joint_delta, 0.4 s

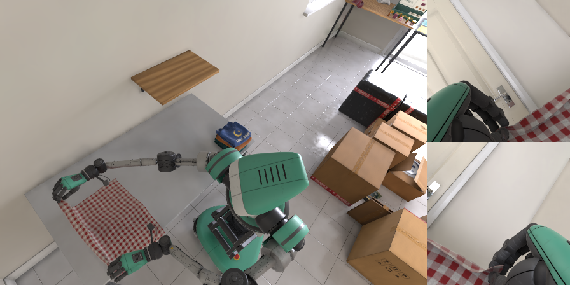R joints 76 45 -31 28 140 -38 -92, 775 -531 167, 80 15 -58, 57 10 82, 0, tips 15 41 123, 21 55 125, 5 56 125, -13 51 122, -28 53 109. L joints 112 3 -116 81 1 -67 117, 698 -124 171, 80 -13 -58, -57 9 -82, 0, tips 16 -43 123, 21 -56 125, 5 -56 124, -12 -52 122, -28 -54 109. Torso joints 163. Base. Camera 535 137 1225, -43 -41 -80, -79 60 11

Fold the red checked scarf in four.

R582433531328477434410500t501506498i500496498m500499500r500500500l500500500 L468499509474468509501501t501495498i499505498m500500500r500500500l500500500 T501 B500500500
